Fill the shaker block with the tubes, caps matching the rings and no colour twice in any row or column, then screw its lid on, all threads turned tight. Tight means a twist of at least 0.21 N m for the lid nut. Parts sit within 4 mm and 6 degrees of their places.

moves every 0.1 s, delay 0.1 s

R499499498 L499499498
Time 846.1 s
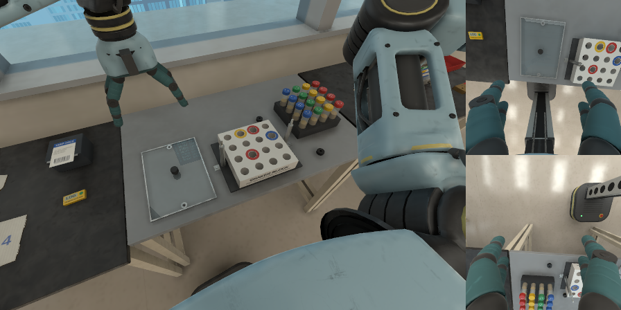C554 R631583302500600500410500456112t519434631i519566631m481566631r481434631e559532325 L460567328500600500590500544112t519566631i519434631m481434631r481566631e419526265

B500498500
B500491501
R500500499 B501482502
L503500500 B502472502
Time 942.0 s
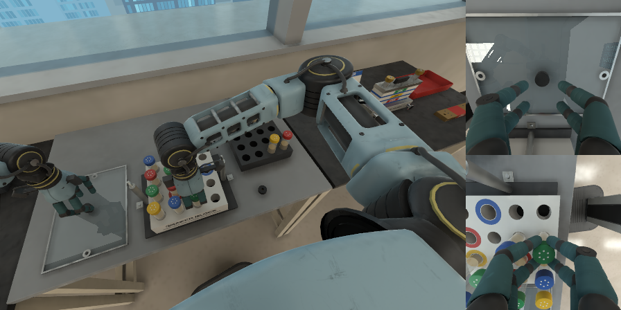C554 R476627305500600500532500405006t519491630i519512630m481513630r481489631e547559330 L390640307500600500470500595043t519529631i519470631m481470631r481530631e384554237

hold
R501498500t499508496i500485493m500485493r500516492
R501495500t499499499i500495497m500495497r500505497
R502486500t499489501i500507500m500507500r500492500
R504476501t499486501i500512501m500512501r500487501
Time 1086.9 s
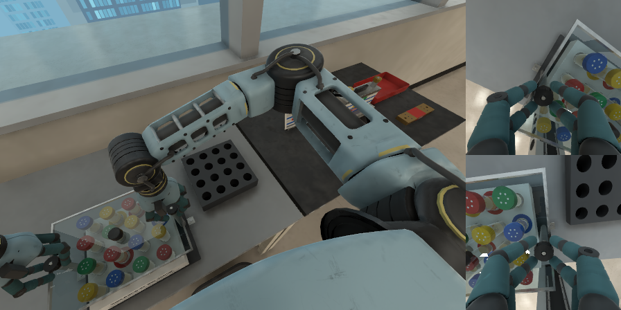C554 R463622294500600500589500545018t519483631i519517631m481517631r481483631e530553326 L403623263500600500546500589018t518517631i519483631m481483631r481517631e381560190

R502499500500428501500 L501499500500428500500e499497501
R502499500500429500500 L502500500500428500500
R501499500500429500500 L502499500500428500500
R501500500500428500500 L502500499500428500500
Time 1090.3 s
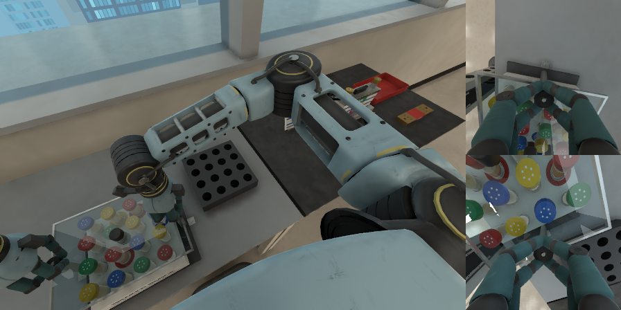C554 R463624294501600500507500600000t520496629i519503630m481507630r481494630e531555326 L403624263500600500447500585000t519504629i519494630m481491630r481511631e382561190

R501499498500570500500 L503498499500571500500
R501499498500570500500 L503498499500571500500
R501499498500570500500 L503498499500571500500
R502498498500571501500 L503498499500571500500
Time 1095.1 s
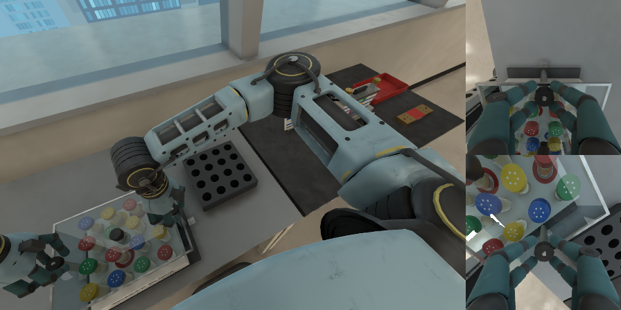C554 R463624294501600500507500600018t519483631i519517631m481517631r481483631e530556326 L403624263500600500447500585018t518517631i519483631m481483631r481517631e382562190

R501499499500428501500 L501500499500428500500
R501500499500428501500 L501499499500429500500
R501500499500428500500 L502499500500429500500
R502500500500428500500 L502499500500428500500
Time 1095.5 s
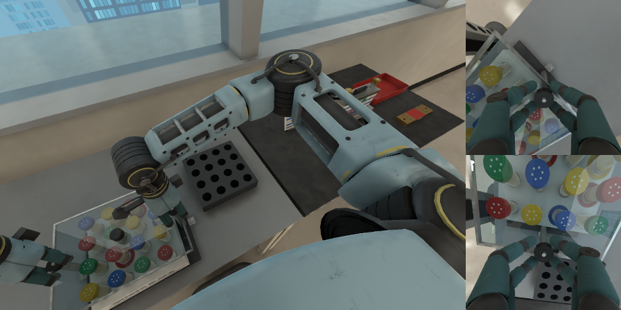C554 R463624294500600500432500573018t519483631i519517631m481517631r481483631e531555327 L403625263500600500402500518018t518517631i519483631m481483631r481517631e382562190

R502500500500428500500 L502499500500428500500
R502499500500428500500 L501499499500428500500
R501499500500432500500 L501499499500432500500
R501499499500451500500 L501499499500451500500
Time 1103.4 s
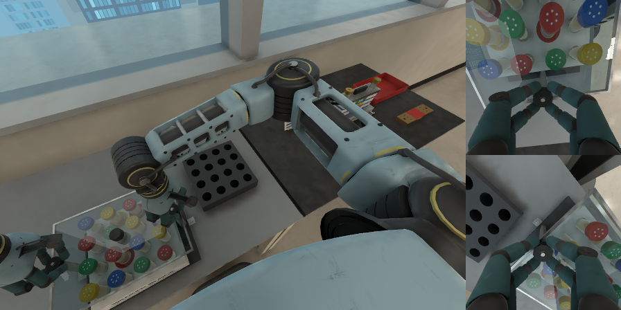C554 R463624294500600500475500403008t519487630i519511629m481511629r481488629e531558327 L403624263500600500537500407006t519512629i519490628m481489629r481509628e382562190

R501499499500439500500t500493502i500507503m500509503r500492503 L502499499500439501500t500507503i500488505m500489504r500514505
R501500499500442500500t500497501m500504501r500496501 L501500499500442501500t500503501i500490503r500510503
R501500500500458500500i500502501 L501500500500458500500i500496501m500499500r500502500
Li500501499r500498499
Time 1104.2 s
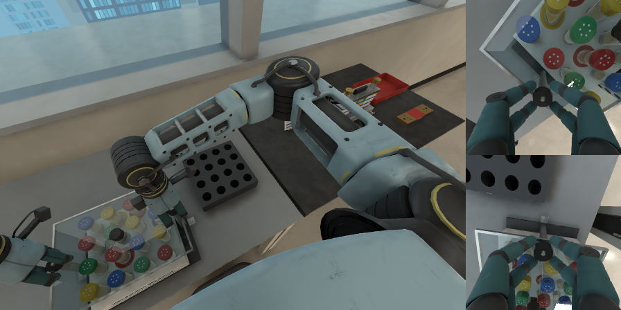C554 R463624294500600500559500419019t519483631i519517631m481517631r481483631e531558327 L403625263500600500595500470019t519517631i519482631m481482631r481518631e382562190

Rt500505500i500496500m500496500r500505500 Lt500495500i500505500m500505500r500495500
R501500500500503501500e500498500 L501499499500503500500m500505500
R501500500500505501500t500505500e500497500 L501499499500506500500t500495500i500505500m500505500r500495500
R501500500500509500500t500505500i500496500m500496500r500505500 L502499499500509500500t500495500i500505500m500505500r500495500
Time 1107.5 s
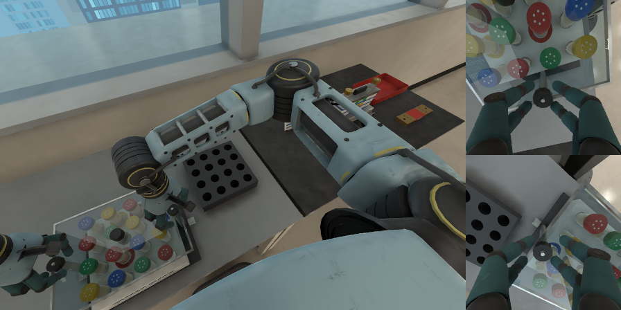C554 R463624294500600500454500411036t519480631i519532632m481519631r481463632e531558327 L403625263500600500515500401024t519520631i519480631m481475631r481519631e382562190

Ri500491499r500518499 Lm500503500
Rr500512499
hold
hold
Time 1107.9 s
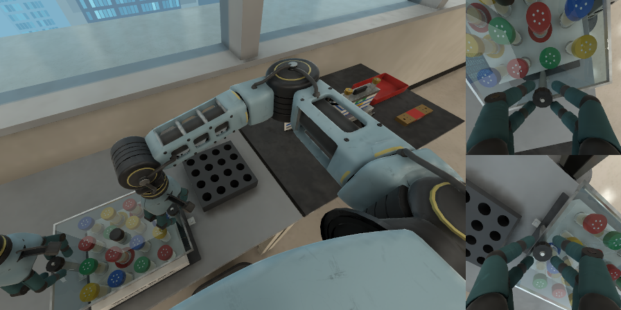C554 R463624294500600500454500411025t519480631i519521631m481519631r481478632e531559327 L403625263500600500515500401023t519519631i519480631m481480631r481519631e382562190

Ri500499500
hold
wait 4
L501499499500492500500t500498499i500504499m500504499r500496499
L501499499500483500500t500490496i500515494m500516494r500484494
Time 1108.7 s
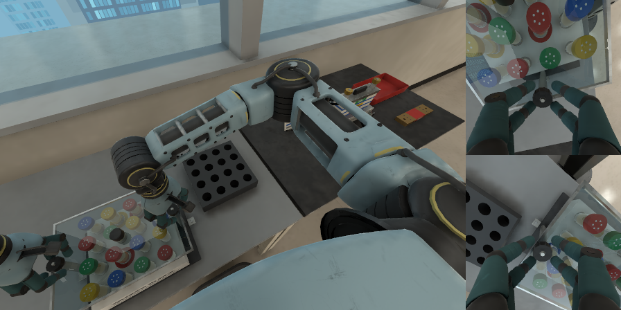C554 R463624294500600500454500411023t519480631i519520631m481519631r481480631e531559327 L403625263500600500515500401023t519519631i519480631m481481631r481519631e382562190

L501499499500467500500t500496499i500506498m500507498r500493498
L502499500500457500500t500489496i500516493m500517493r500484493
L502500499500463500500t500486494i500521489m500523488r500480489
Lt500505503i500492504m500493503r500509504
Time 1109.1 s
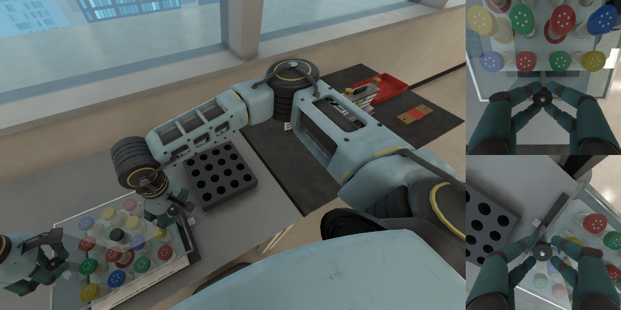C554 R463624294500600500454500411023t519480631i519520631m481519631r481480631e531559327 L403625263500600500550500413002t519510628i519492627m481492628r481507627e382562190

Li500487506m500488505r500514506
R502500499 Lt500513505i500483507m500486505r500516506
Lt500505502i500485505m500489504r500514504
Lt500501500i500494501m500498500r500503500
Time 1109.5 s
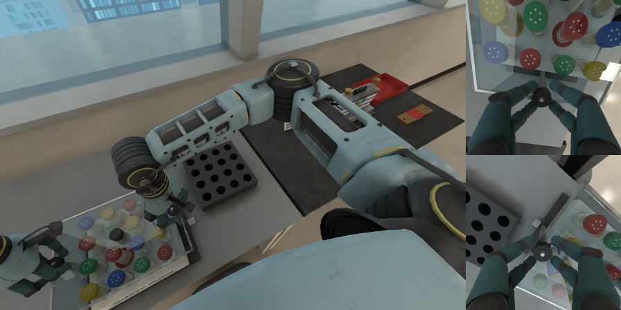C554 R463624294500600500454500411023t519480631i519520631m481519631r481480631e531559327 L403625263500600500560500420020t519518632i519482632m481482632r481518632e381562190

Li500500499m500502499r500498499
Lt500493500i500508499m500509499r500491499
Lt500494500i500508499m500508499
L502499500500501500500t500494499i500507499r500493499
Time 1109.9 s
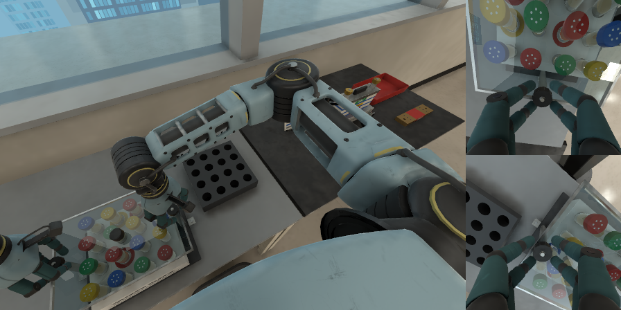C554 R463624294500600500454500411023t519480631i519520631m481519631r481480631e531559327 L403625263500600500560500420016t519515632i519483632m481484632r481517632e382562190

Lt500493499i500507499m500506499r500493499
L501499500500502500500i500506500m500506500r500494500
L501499499t500495500i500506500m500501500r500495500
L502499499500503500500t500496501i500506500r500501500
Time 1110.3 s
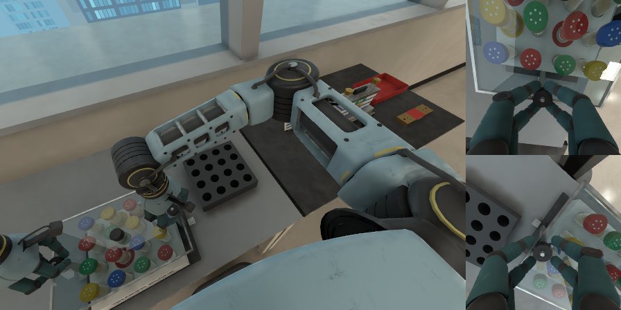C554 R463624294500600500454500411023t519480631i519520631m481519631r481480631e531559327 L403625263500600500558500419002t519508631i519489632m481489632r481511632e382562190

L502499499500508501500t500498500i500505499m500502499r500498499
L501499499500513501500t500489494i500519490m500520491r500481491
L501499499500519500500t500479487i500533478m500535479r500465479
L501499499500523500500t499473480i500541466m500542467r500459467
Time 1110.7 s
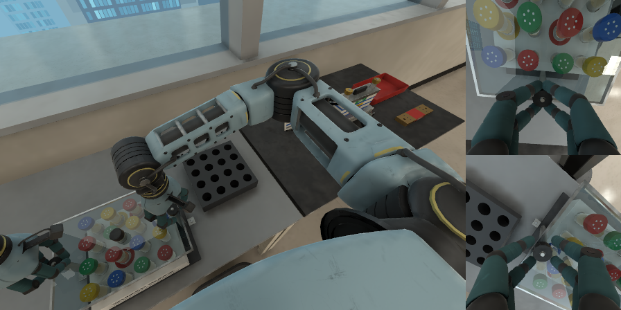C554 R463624294500600500454500411023t519480631i519520631m481519631r481480631e531559327 L403625263500600500550500414000t519504630i519493631m481492631r481506630e382562190

L502498499500522500500t499476483i500538468m500538469r500464470
R502499499 L503498499500519500500t498479485m500534471
L503498499500512500500
Li500540467r500463468
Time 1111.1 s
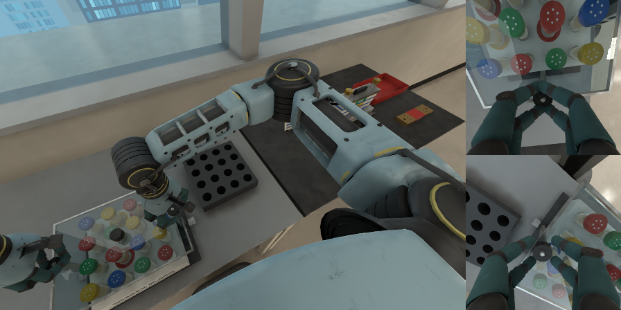C554 R463624294500600500454500411023t519480631i519520631m481519631r481480631e531559326 L403625263500600500529500404000t520498627i519492631m481499629r481505630e382562190

hold
hold
hold
L503498499500509500500t498482487
L503498499500517500500
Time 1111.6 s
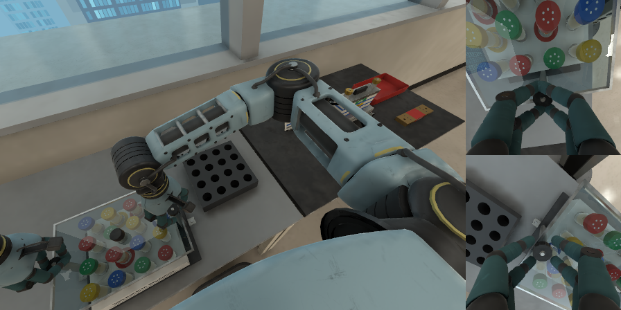C554 R463624294500600500454500411023t519480631i519520631m481519631r481480631e532559326 L403625263500600500525500403000t520497626i519492632m481499629r481505631e382562190

L503498499500523500500
L503499499500522500500
L503499499500516500500i500543465m500529475r500459466
L503500499500509500500m500528476
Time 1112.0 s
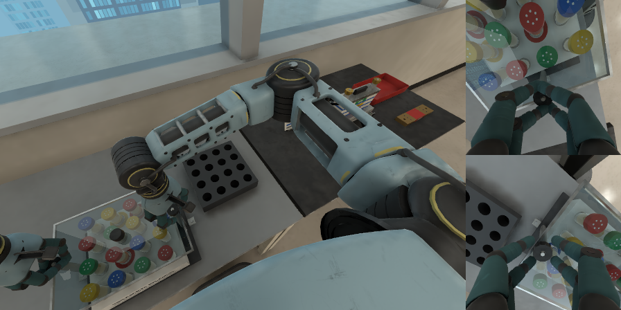C554 R463624294500600500454500411023t519480631i519520631m481519631r481480631e531559327 L403624263500600500501500400000t520496626i519490632m481503626r481510632e382562190

Lr500457465
hold
hold
Rt500492500i500508500m500508500r500492500 L503500499t499487491i500540470m500523481r500460470
R502498499 Lt499504500i500520487m500504496r500480487
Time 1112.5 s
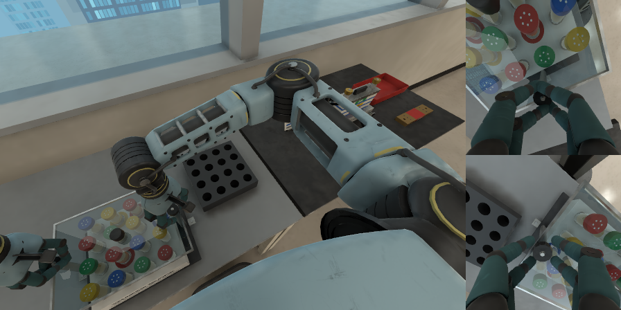C554 R463624294500600500454500411023t519480631i519520631m481519631r481480631e531559327 L403624263500600500499500400000t520496626i519490633m481504626r481510632e382562190

Rt500494500 L503499499t499522504i500494497m500479504r500507497
R502497500 Lt499528506i500483499m500469506r500517499
L503498499t499530507m500467507
R501496500 L503498498t498536507m500464508
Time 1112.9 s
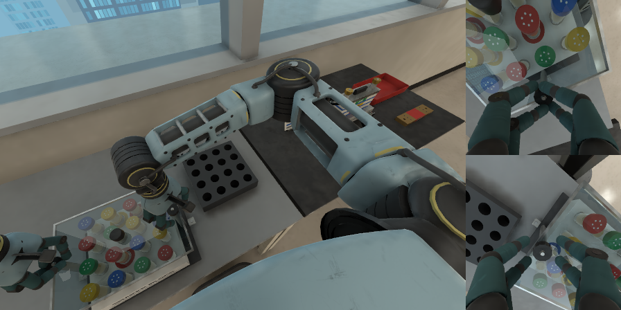C554 R463624294500600500454500411038t519473631i519527631m481527631r481473631e531558327 L403624263500600500499500400012t520510628i519481631m481498624r481518631e382562190

R501488500 L504491500t498515501m500465505r500506500
R503477501 L502478501t499502500m500484502
R506462502 L497461498t500495500m500499500
R511450504 L491450494m500507500
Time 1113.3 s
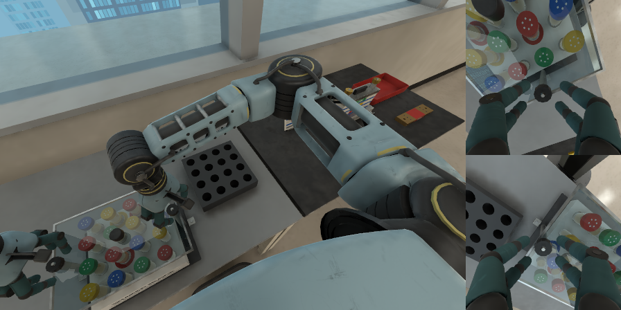C554 R463619294500600500454500411038t519473631i519527631m481527631r481473631e531557327 L403620263500600500498500400042t518531631i519473631m481465631r481527631e382561190

R520446508 L481446488m500507500
R528449512 L475448485500499500500
R529459514 L474457485499497500500
R524469512 L479468488499495500500
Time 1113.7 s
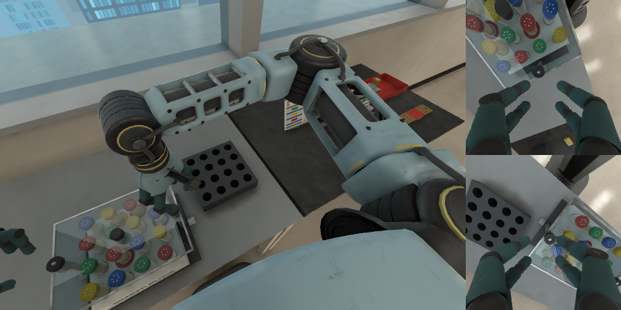C554 R469602297499600500454500411038t519473631i519527631m481527631r481472631e538550328 L397603260500600501498501400039t519528631i519473631m481471631r481527631e383555186

R515482508 L487481493499495500500
hold
hold
hold
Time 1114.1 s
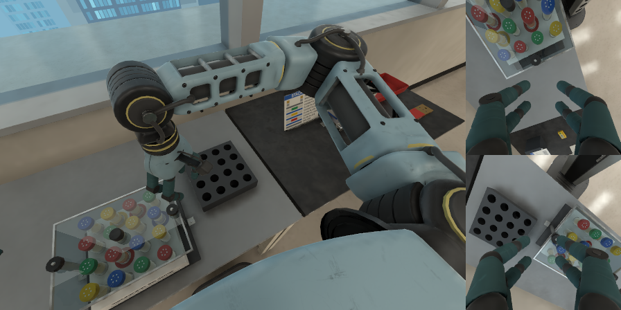C554 R474596300500600500454500411038t519473631i519527631m481527631r481472631e544546329 L392596258501600500503500400039t519528631i519473631m481472631r481527631e384551182

hold
L502499499
hold
R502499499
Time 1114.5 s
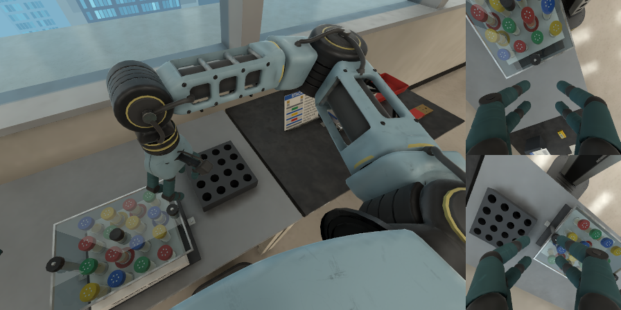C554 R474596300500600500454500411038t519473631i519527631m481527631r481472631e544546329 L392596258500600500503500400039t519528631i519473631m481472631r481527631e384551182

hold
hold
hold
hold
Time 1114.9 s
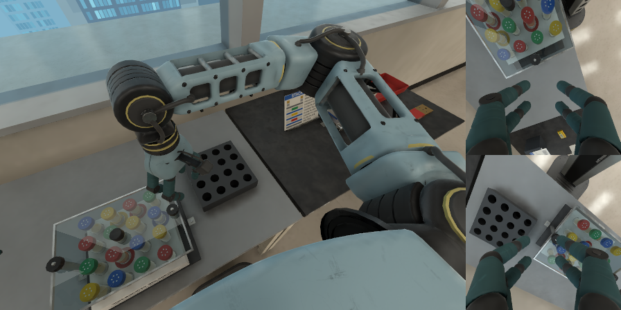C554 R474596299500600500454500411038t519473631i519527631m481527631r481472631e544546329 L392596258500600500503500400039t519528631i519473631m481472631r481528631e384551182

done
